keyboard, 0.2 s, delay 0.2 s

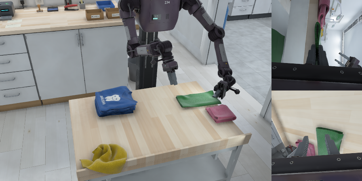R 228 772 1211, 27 86 -44, -24 50 83, 40. L 504 910 1267, -65 7 -75, -8 -100 -2, 5. Base. Camera 1713, 1 56 83, 100 -2 0

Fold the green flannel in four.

L> d3 r1 l1 x5
